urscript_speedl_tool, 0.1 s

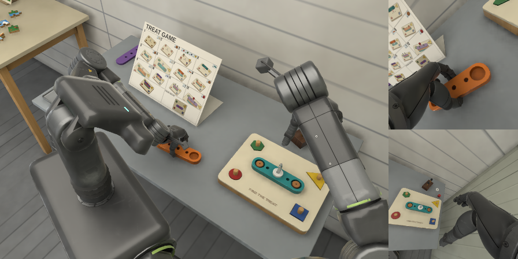R 258 551 475, 0 100 0, 81 0 58, 96, tips 15 -12 123, 21 106 124, 4 106 125, -13 107 122, -28 104 102. L -54 991 752, 1 100 0, -49 0 -87, 53, tips 15 -13 124, 24 -82 126, 6 -81 126, -10 -40 66, -22 -39 60. Base. Camera 1010, 1 76 65, 100 -1 0

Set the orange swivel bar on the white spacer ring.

speedl(in_tool([0.000, 0.000, 0.000, 0.00, 0.00, 0.00]), a=5) # right
rq_move(0) # right
set_thumb([0.000, 0.000, 0.000]) # right
set_index([0.000, 0.000, 0.000]) # right
set_middle([0.000, 0.000, 0.000]) # right
set_ring([0.000, 0.000, 0.000]) # right
set_little([0.000, 0.000, 0.000]) # right
speedl(in_tool([0.000, 0.000, 0.000, 0.00, 0.00, 0.00]), a=5) # left
rq_move(160) # left
set_thumb([0.000, 0.084, 0.001]) # left
set_index([0.000, -0.020, 0.000]) # left
set_middle([0.000, -0.055, 0.001]) # left
set_ring([0.000, 0.000, 0.000]) # left
set_little([0.000, 0.000, 0.000]) # left
set_base([0.000, 0.000, 0.00])
